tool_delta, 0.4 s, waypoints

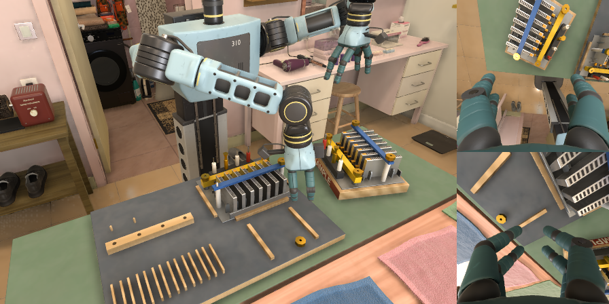R 163 489 557, 15 99 -6, 14 3 99, 31, tips 19 -24 131, 19 23 131, -19 23 131, -19 -23 131. L 343 315 875, 0 100 0, -85 0 -53, 112, tips 19 66 131, 19 -66 131, -19 -66 131, -19 66 131. Base. Camera 607, -2 56 83, 100 3 0

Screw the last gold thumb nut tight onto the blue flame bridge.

R494415546507491548499t499500500i500500500m500499500r500500500 L500500500 B500500500
